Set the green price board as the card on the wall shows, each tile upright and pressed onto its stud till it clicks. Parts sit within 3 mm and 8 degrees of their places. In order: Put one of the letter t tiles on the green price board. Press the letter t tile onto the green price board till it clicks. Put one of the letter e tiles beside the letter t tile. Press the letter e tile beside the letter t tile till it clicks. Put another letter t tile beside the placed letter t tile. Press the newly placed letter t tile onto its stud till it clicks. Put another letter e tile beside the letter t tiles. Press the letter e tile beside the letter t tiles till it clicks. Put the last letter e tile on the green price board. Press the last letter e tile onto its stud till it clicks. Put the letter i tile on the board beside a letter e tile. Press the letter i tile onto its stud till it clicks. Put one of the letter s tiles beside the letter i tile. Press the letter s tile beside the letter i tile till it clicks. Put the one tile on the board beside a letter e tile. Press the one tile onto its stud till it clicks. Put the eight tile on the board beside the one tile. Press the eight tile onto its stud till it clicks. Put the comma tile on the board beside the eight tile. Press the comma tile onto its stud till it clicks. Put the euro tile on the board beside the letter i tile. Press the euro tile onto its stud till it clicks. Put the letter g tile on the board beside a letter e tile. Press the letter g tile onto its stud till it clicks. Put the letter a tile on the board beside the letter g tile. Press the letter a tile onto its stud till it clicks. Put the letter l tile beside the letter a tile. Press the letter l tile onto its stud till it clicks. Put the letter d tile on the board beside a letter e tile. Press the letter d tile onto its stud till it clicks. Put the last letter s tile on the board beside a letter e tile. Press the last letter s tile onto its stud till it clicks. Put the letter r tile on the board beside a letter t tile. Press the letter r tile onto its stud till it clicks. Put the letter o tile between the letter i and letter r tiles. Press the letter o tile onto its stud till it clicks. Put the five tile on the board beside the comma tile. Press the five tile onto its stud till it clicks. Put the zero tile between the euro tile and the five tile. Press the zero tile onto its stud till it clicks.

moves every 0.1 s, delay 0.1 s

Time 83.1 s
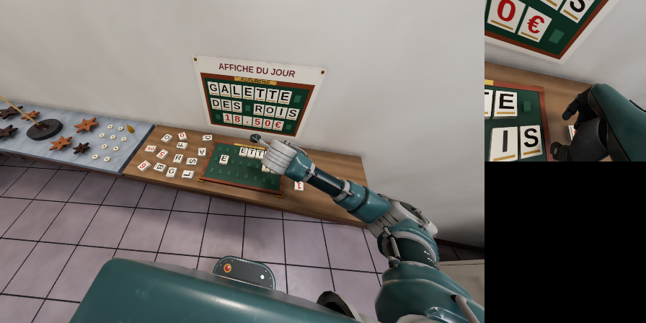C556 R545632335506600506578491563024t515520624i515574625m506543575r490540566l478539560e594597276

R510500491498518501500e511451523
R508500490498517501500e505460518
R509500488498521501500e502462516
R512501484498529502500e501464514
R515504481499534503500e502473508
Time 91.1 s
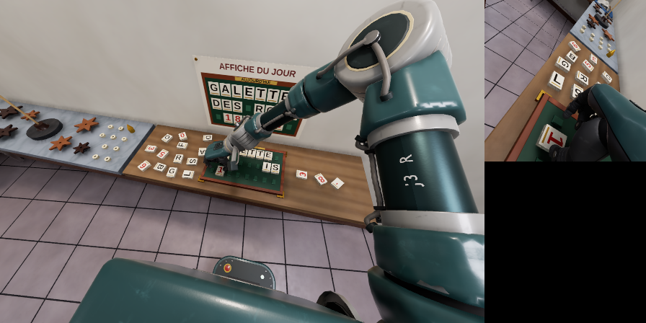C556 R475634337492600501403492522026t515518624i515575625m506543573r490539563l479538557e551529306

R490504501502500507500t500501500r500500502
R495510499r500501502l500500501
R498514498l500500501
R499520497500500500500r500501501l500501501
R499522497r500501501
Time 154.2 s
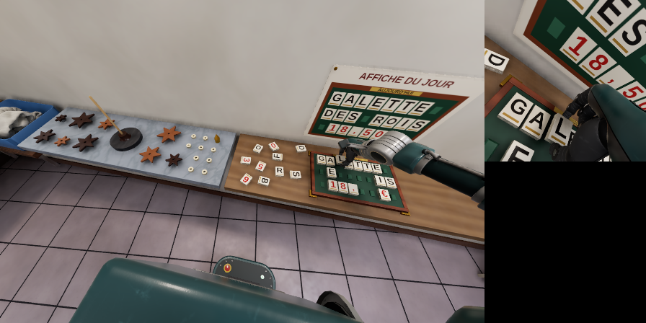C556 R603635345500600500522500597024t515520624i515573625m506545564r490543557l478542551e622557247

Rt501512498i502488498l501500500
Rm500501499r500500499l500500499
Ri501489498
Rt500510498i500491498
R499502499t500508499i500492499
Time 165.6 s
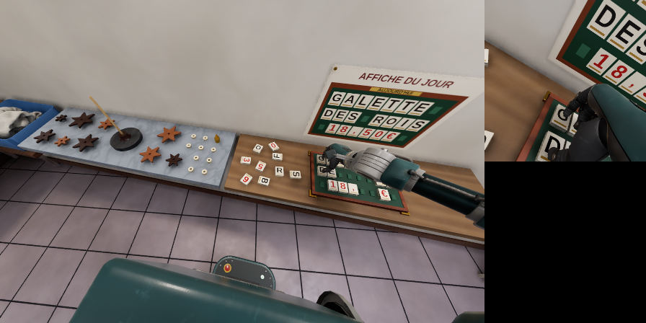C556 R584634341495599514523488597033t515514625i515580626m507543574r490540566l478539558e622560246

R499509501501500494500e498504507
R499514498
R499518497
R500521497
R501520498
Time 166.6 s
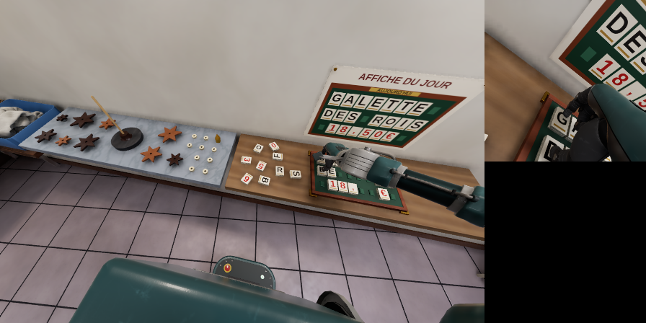C555 R585636344503599513521486597029t514517623i515579626m507543574r490540566l479539560e623561250

R498487500502504499500t503494502
R493488498502509500500t501497501
R485494494500517500500t499501500
R480497493498525500500t498503499e490505528
R477498493497530501500e485505537
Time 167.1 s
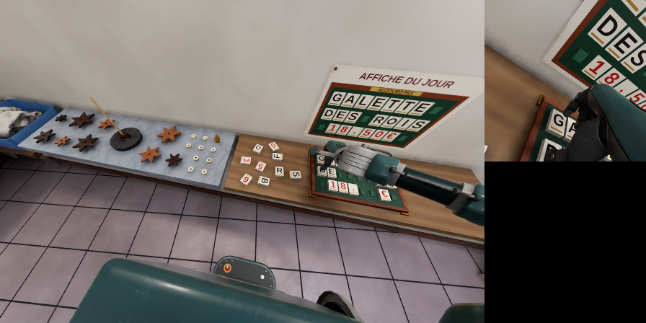C556 R581632341505599512540487591034t516513625i515579626m507543574r490540566l479539560e619562255

R476499493497532502500e481506540
R476499492497532502500
R477499491497532502500
R477501491497532502500
R476503491498532502500
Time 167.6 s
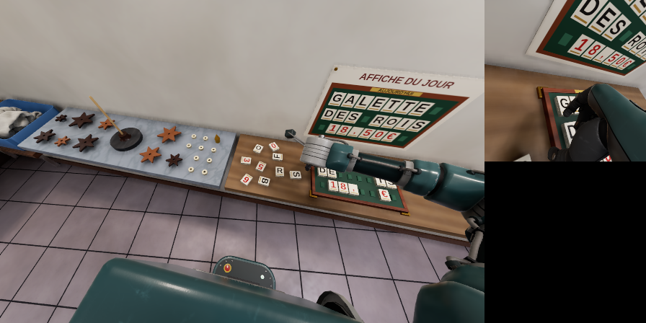C556 R569632337505600504584493554032t515515625i515579626m507543574r490540566l479539560e608568275

R476505492498532503500e474508529
R477509492498532503500e474498529
R481512493499528502500e477495524
R485514494500521502500e483498516
R491511496500513501500e490499509
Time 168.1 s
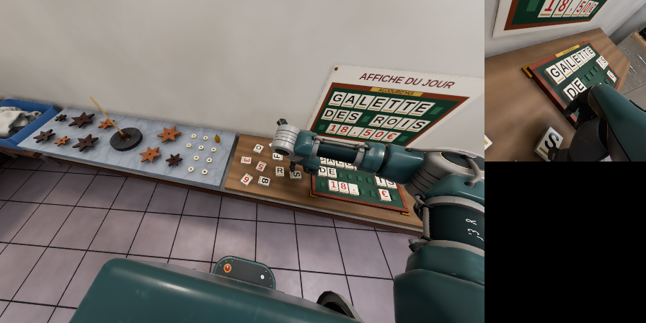C556 R558637333501600500600499501032t515515625i515579626m507543574r490540566l479539560e596569288

R496505497e496499504
hold
hold
hold
R498505500
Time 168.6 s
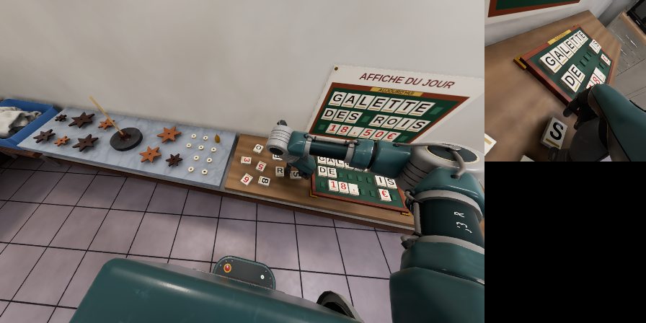C556 R556639332500600500600500493032t515515625i515579626m507543574r490540566l479539560e594569289

R498510499
R499511499
R499508499t500502500i500497500
R499504499t500505500i500495500
R499501499500500501500i500494500
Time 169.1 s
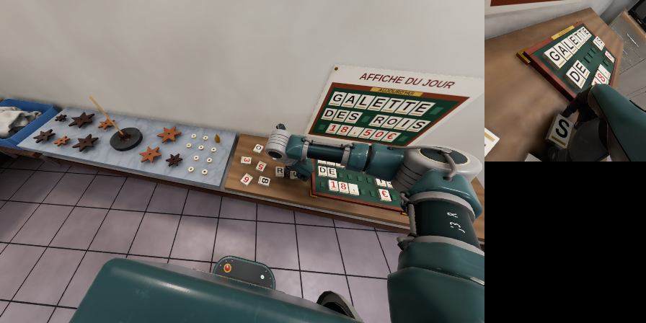C556 R556643332501600500600499493030t515515625i515578626m507543574r490540566l479539560e594571289

Rt500505500
R499501499500500500500t501510498i501489498
Rt501521495i502477494m500500497r500500497l500500497
R498499499t501518496i502479495
R498492499t501515497i502482496m500500497r500500497
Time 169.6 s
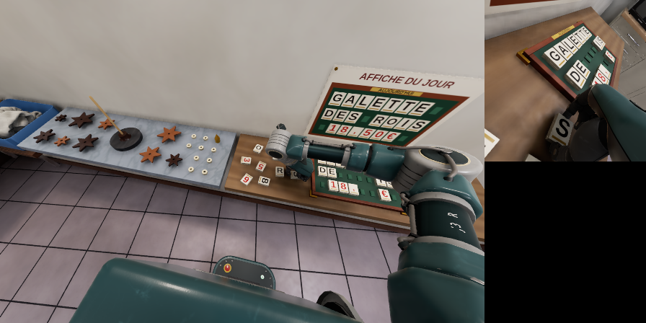C556 R556643332500600500600500493022t515521624i515573625m507543572r490540564l479539558e594571289

R500483499500499500500t500512498i502486497m500500497r500500497l501500498
R506479499500494500500t500509498i502489498m500500497l501501498
R513479499500487500500t500507499i501492499m500500497r500500497l501501498
R522483498500479500500t500505499i501494499m500500497r499500497l500500498e525479480
R529487498500473500500t500504499i500496499r499501498l499500498e532479470
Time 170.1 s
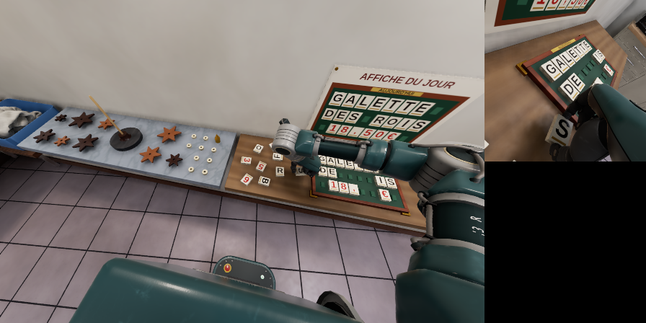C556 R562634332500600500599500512023t515520624i515572625m507544567r490540559l479540554e601564284

R533493498500469500500t500503500m500501500r499501500l499500500e535480462
R534497498500468500500m500500501r500501501l500500501
R533498498500469500500t501509499i501492499
R532499498500469500500t501513497i502489498m500500499r500501499l501501499
R532500498500468500500t501512498m500501498r500501498
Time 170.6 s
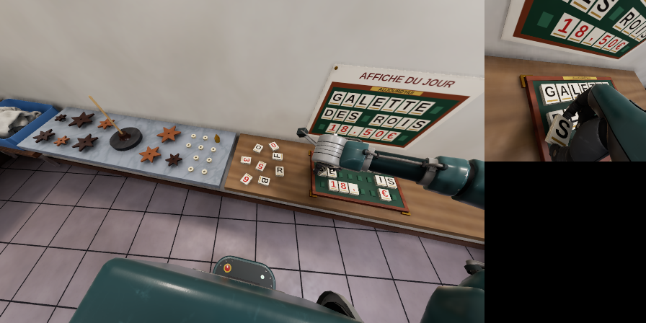C556 R580631331500600499576501565023t515520624i515572625m507544567r490541559l478540554e618556260

R533501498501468500500t500509499i501491499m500500497r500501498l500501498e519492449
R533503498501469500500t500508499m500501497r500501498l500501498e514494453
R532504498500470500500i500492499
R525505499500476500500t501506499i501494499
R517505499500483500500t501504499i501495499m500499502r500500501l501499501
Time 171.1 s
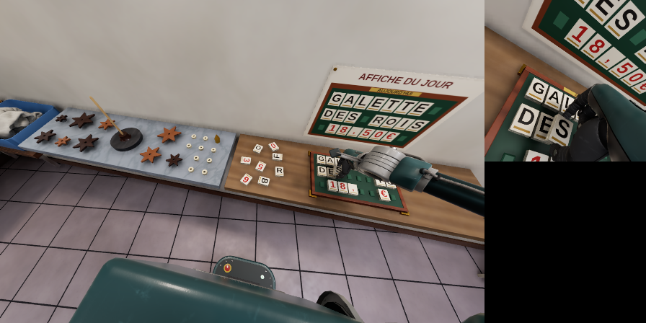C556 R597634331500600500531500595024t515520624i515572626m507545563r490543557l478542551e624555238

R508504499500491500500t500503499i500496499m500499503r500499502l501499502
Rt500503500i500497500m500499504r500499503l500499503
Rt500506499i500496499m500500503r500499503
Rt501510499i501492499m500500501r500500501
R499500500t501506499i501494499m500500499r500500499l501500499
R499505500t501506499
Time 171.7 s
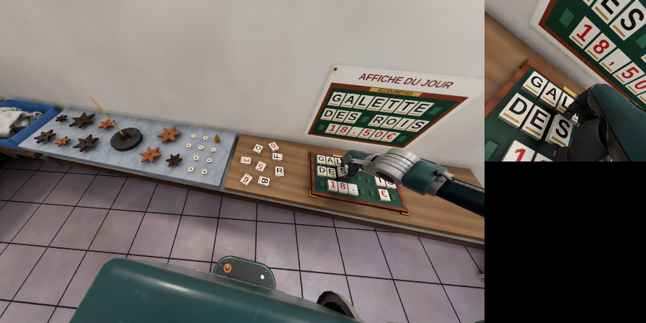C556 R600635331500600500523500597024t515519624i515572625m507544568r490541560l478541554e625555236

R498509500500499500500t500505499
R498510499t500504499i500495499
R499507499t500504500i500496500
R499504499t500502500i500499500
Rt501500500i500501500
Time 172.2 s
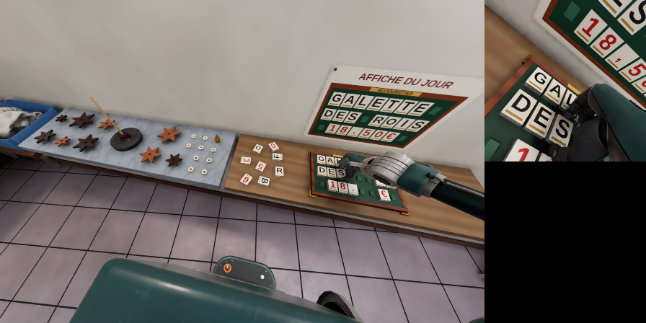C556 R600639331500600500522500598024t515519624i515573626m507544566r490541559l479541553e624556238

Rt500499500i500501500
Rt500498500i500502500
Rt500498500i501502500
Rt500498500i501503500
Rt500497500
Ri500504500
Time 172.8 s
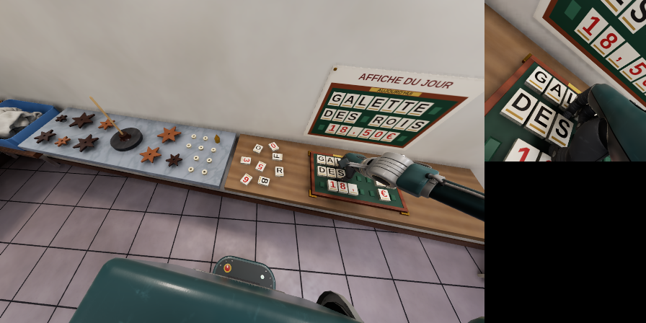C556 R600639331500600500522500598026t516518624i516574625m507544566r490541559l479541553e624556238

Rt500496500
R498498500t500495500i500506500
R498491500t499492500i500509500m500500503r500500502l500500502
R499485501501500500500t499491500i500510500m500500505r500500503l500499504
R501486506505500499500i499509500m500500506r500500504
R502491512508500498500t500501500i499503500l500499504
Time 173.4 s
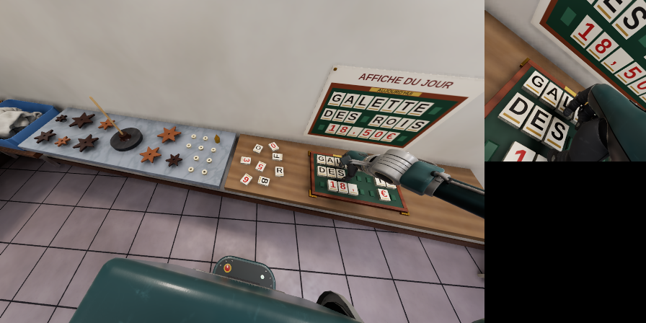C556 R600635333501600503522497597039t515510624i515583625m507544571r490541562l479540557e625555236

R502496515509500498500t500504500i499497500m500500503r500500502l500500502
R502500514509500498500i500496500r500500502l500500502
R501506508506500499500
R500511502r500499501
R498514499i500499500r500499501e499502506
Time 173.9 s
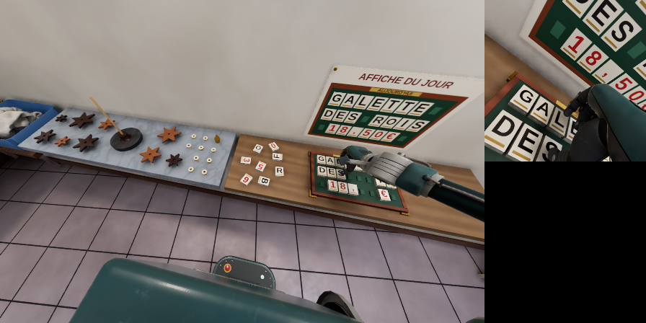C556 R602635339503599515522485596034t514513624i515580625m507544574r490541565l478539560e624558238

R498520497t501502501
R500521498
Rt504500502
Rt505499502
Rt506499502
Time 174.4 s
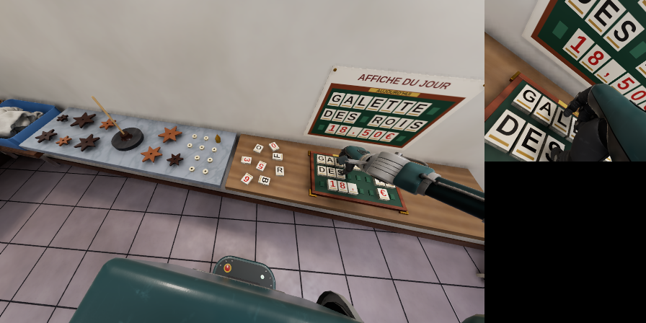C555 R602636340502599514521486597032t512515623i515579625m507544574r490540566l478539560e625557242

R502517498
R502504499t507499502
R500490500t507499502
R489487501502500499500t506498501
R475490498501499499500t500500499
